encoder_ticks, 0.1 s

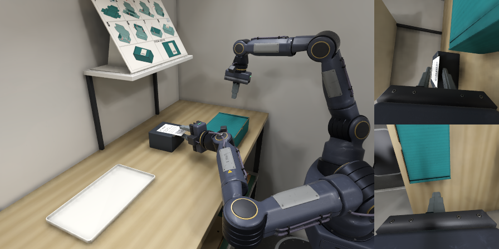R joints -41 35 -57 70 10 79 -100, 538 -238 159, 11 0 -99, 99 -2 11, 0. L joints 41 80 80 105 -164 41 -14, 655 62 78, 91 -40 -14, -16 0 -99, 29. Torso joints 372. Base. Camera 233 865 528, 41 -81 -42, -89 -45 -1
1586,2442,1397,2847,2161,2949,913,0,2518,2961,2955,3248,187,2519,1889,29,372,0,0,2048

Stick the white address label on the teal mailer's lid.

1586,2443,1397,2847,2161,2949,913,0,2518,2960,2955,3248,188,2519,1889,0,372,0,0,2048
